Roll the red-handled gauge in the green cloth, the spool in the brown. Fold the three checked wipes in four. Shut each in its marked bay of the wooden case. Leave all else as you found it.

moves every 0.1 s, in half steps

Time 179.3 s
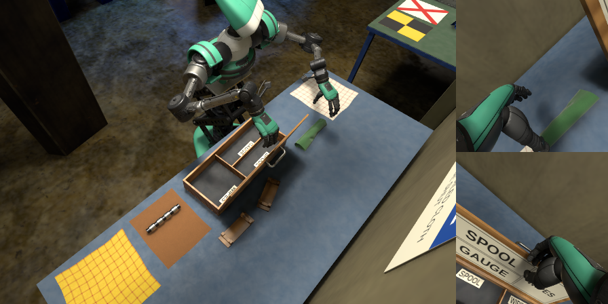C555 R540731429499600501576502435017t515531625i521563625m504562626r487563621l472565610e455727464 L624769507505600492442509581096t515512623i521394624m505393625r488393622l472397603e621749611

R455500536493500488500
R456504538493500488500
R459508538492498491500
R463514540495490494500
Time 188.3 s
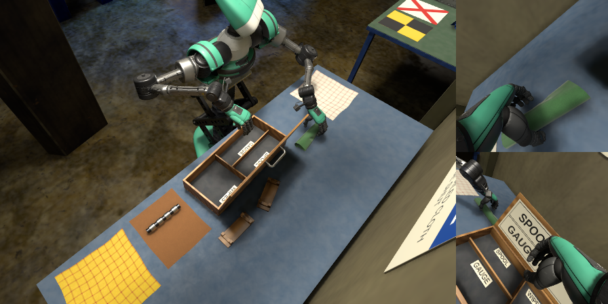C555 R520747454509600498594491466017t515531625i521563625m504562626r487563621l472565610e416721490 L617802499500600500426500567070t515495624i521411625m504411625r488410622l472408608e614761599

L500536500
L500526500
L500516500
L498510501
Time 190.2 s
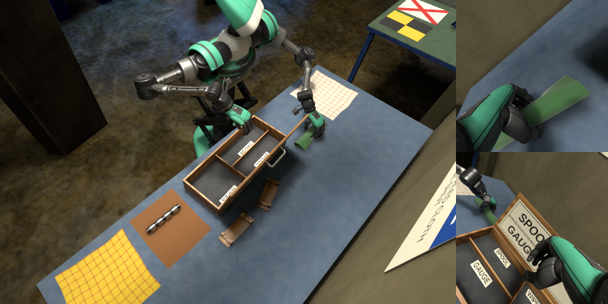C555 R520747454509600498594491466017t515531625i521563625m504562626r487563621l472565610e416721490 L617808499500600500426500567042t515483624i521426625m504425625r488424622l473422609e613763600

Lt500496500i500504500m500505500r500505500l500504500
Lt500496500i500504500m500505500r500505500l500504500
Lt500496500i500504500m500505500r500505500l500504500
Lt500496500i500504500m500505500r500505500l500504500
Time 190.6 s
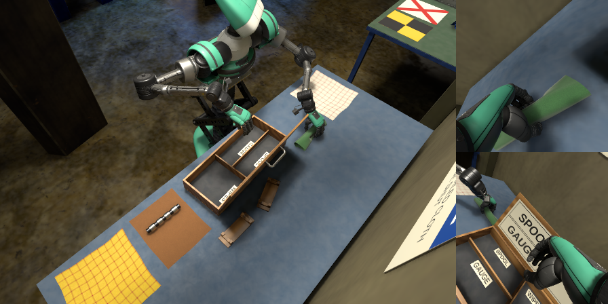C555 R520747454509600498594491466017t515531625i521563625m504562626r487563621l472565610e416721490 L617808499500600500426500567032t515478624i521431625m504431625r488430622l472427609e613763600

Lt500496500i500504500m500505500r500505500l500505500
Lt499496500i500504500m500505500r500505500l500505500
Lt499495500i500504500m500506500r500506500l500505500
Lt500495500i500505500m500506500r500506500l500506500
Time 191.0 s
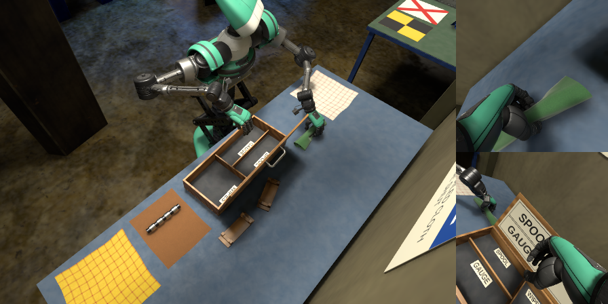C555 R520747454509600498594491466017t515531625i521563625m504562626r487563621l472565610e416721490 L617808499500600500426500567026t515476625i521435625m504436626r488435622l472432609e613763600

Lt500493500i500505500m500507499r500507499l500506500
Lt500497499i500505500m500508499r500507499l500506500
Li500506500m500508499r500507499l500506500
Li500507500m500503499r500507499l500506500
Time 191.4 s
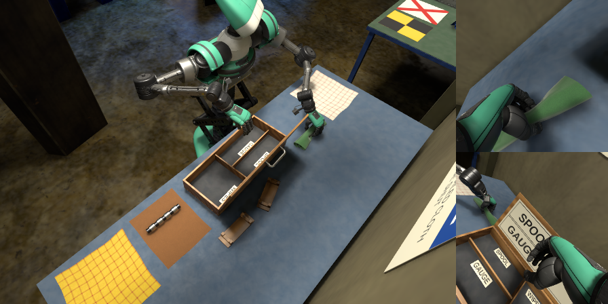C555 R520747454509600498594491466017t515531625i521563625m504562626r487563621l472565610e416721490 L617808499500600500426500567025t515479625i521439626m504440627r487440622l472440610e613763600

Li500507499r500507499l500506500
Lt500494499i500509499r500507499l501506500
Li500506499m500502499r500508499
Lt500482496i500509496m500505498r501504498
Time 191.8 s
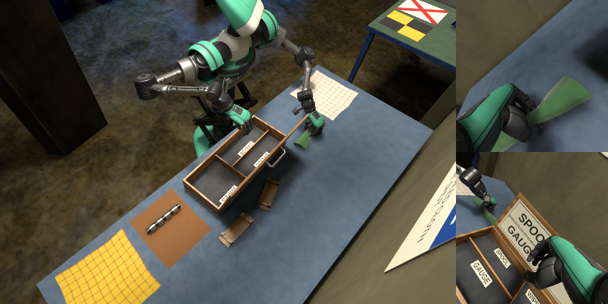C555 R520747454509600498594491466017t515531625i521563625m504562626r487563621l472565610e416721490 L617808499500600500426500567025t516482625i521443627m504442626r487444623l472446610e613763600

Lt501470493i499515494m501508497r501506498
Lt502463489i499518492m501509497r502507497
Lr501506498
Li499519492m500509496l500501500
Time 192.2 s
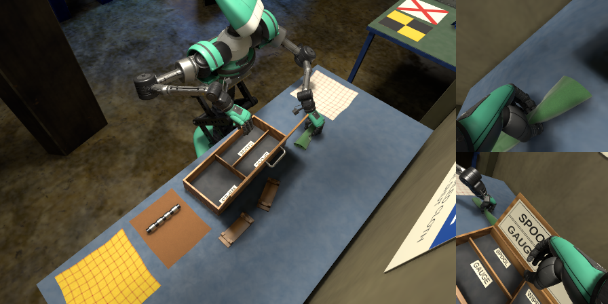C555 R520747454509600498594491466017t515531625i521563625m504562626r487563621l472565610e416721490 L617808499500600500426500567023t517481625i522443626m504443626r487445623l473447610e613763600

Lt502463488i498520492m500510496l500502500
Lr501506497l500503500
hold
Lt501463488
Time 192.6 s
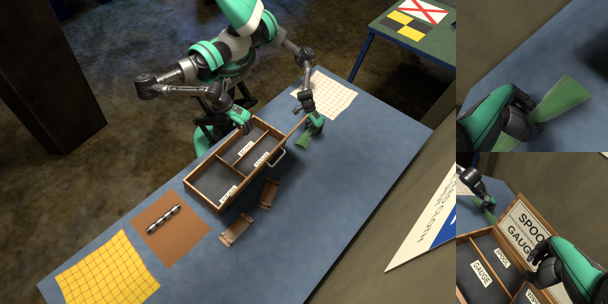C555 R520747454509600498594491466017t515531625i521563625m504562626r487563621l472565610e416721490 L617808499500600500426500567023t517480625i521442627m504443626r487445622l473449610e613763600

Li498522491m501511495
L500500500500498500500t501462488
Li498522492
hold
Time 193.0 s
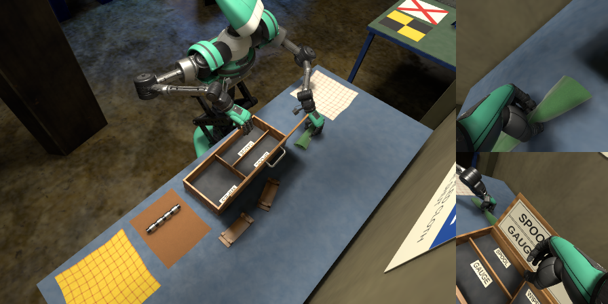C555 R520747454509600498594491466017t515531625i521563625m504562626r487563621l472565610e416721490 L617808499500600500426500567023t517481625i522443627m504443626r488446622l473450610e613763600

Lr500504498l500501499
Li497522491
Lt501461488
Lt500464490i496520492m500510496
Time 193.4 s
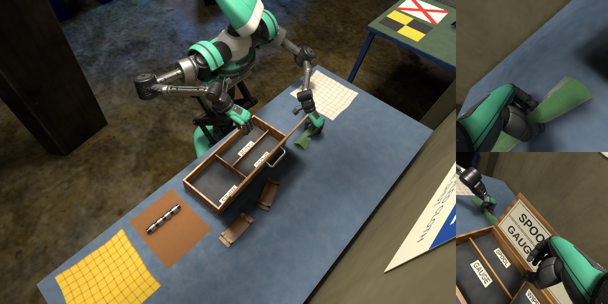C555 R520747454509600498594491466017t515531625i521563625m504562626r487563621l472565610e416721490 L617808499500600500426500567022t519483626i529446626m505446625r487446622l473449609e613763600

Lt498467492i491515495r501503499
Lm500507497
L500496500t499466491i495519493m500509497
L500492503t500464489i497521492m501510496
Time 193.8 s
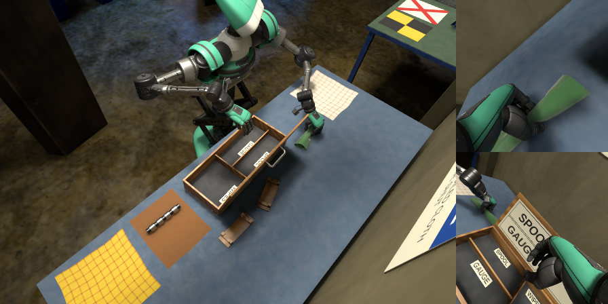C555 R520747454509600498594491466017t515531625i521563625m504562626r487563621l472565610e416721490 L617808499500600500426500567021t518480626i521444627m504446626r488447622l472450609e613763600

L500488503t500463489i498521492
L500484500t500463489i500522492
L500480500t500461487i503523491m500511495r500503499
L500478500t500460487
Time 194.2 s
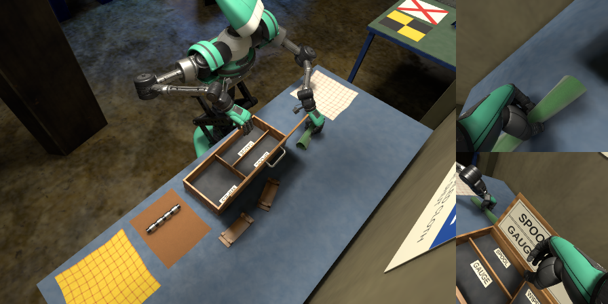C555 R520747454509600498594491466017t515531625i521563625m504562626r487563621l472565610e416721490 L617805499500600500426500567020t518481626i521445627m504447626r488447622l473450609e614763600

L500476500t500458486
R500500503 L500476500i500523491m501511495
L498478501r501503499
L498480501
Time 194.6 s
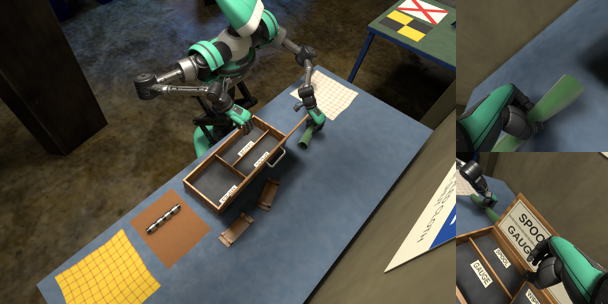C555 R520747455509600498594491466017t515531625i521563625m504562626r487563621l472565610e416721490 L617801499500600500426500567019t519479626i519444627m502447627r488448621l473450609e614762599

L500482500
L500484500e506488498
L500488500
hold
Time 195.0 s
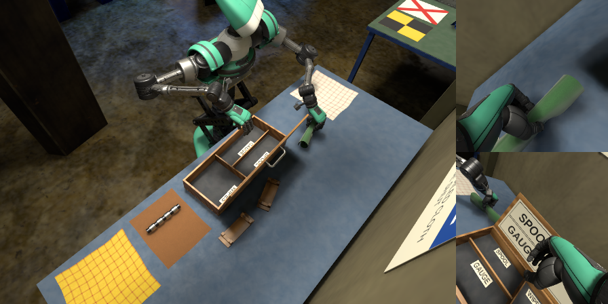C555 R520747455509600498594491466017t515531625i521563625m504562626r487563621l472565610e416721490 L617799499500600500426500567019t519480626i519444627m502448627r488448621l473450609e615760599

L498494501
hold
hold
Li500524490
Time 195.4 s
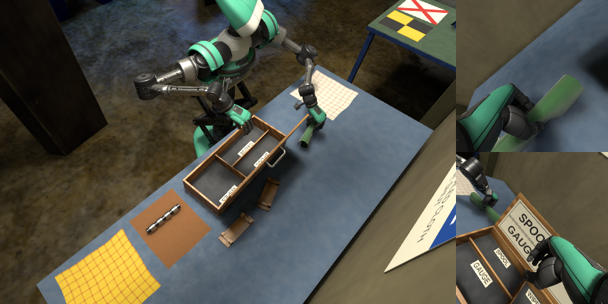C555 R520747455509600498594491466017t515531625i521563625m504562626r487563621l472565610e416721490 L617799499500600500426500567019t519480626i519444627m502448627r488448621l473450609e615760599

hold
hold
hold
hold
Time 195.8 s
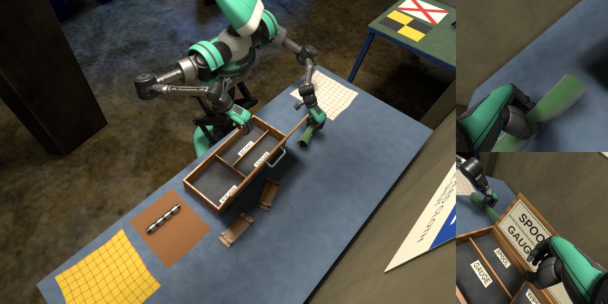C555 R520747455509600498594491466017t515531625i521563625m504562626r487563621l472565610e416722490 L617799499500600500426500567018t519479626i522445627m502448627r488448622l472449609e615760599

hold
hold
hold
Lt499459486
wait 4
L500492500
L498486501
L500476503
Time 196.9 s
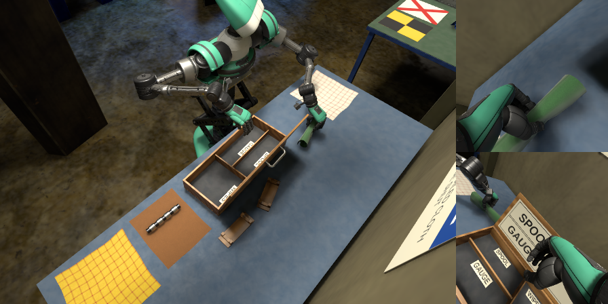C555 R520747455509600498594491466017t515531625i521563625m504562626r487563621l472565610e416722490 L617798499500600500426500567018t519479626i522445627m502448627r488448622l472449609e615760599

L500468503
L501456504
L499446506
L501440507
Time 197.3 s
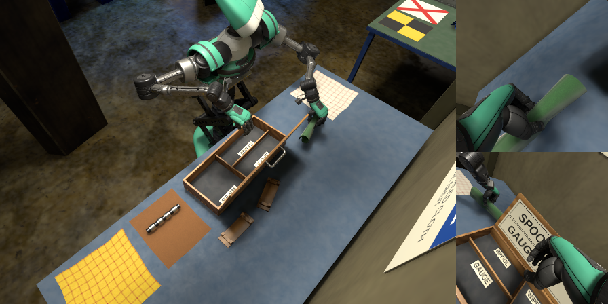C555 R520747455509600498594491466017t515531625i521563625m504562626r487563621l472565610e416722490 L617789500500600500426500567017t519479626i522445627m502449626r488448622l472449609e616757599

L499436511
L499438524
L498444535501502502500
L498454545e515482537
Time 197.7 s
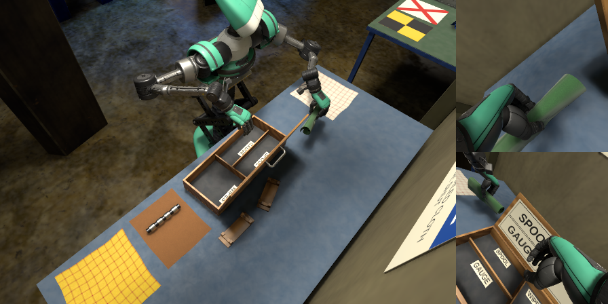C555 R520747454509600498594491466017t515531625i521563625m504562626r487563621l472565610e416721490 L617778505500600500426500567017t519479626i522445627m502449626r488448622l472449609e618754601

L497464554500502500500e514482546
L497474559500504500500e511486555
L495482563e508490558
L495484563501502502500
